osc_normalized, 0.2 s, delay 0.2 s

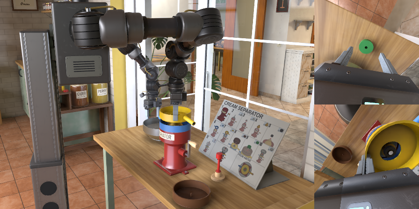R 414 -44 263, 0 0 -100, 29 96 0, 2. L 458 553 68, 0 0 -100, 89 45 0, 78. Base. Camera 28 -1229 678, 24 93 -28, 97 -25 0

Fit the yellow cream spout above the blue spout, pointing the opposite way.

[0.000, 0.000, 0.000, 0.000, 0.000, 0.000, 1.00, 0.000, 0.000, 0.000, 0.000, 0.000, 0.000, -0.41, 0.000, 0.000, 0.000]
